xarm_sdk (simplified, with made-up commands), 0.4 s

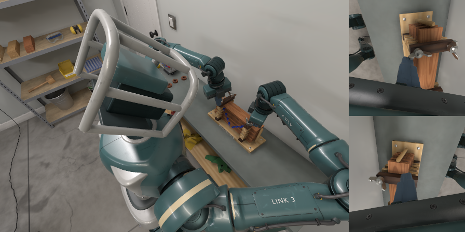R 463 -101 177, 16 8 -98, -94 -30 -18, 0. L 426 85 175, 16 -7 -98, 94 -30 17, 0. Base. Camera 6 -294 750, 27 59 -76, 84 -53 -11
right.set_servo_cartesian([462.8, -100.9, 176.7, -169.9, 1.3, -72.0])
right.set_gripper_position(0)
left.set_servo_cartesian([426.5, 85.4, 174.7, 170.0, 1.1, 71.9])
left.set_gripper_position(0)
base.move(0.0, 0.0, 0.0)

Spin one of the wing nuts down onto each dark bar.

right.set_servo_cartesian([424.3, -72.7, 175.9, -170.1, 1.1, -72.0])
right.set_gripper_position(2)
left.set_servo_cartesian([451.8, 126.4, 173.8, 170.2, 1.2, 72.0])
base.move(-0.1, 0.1, 0.0)
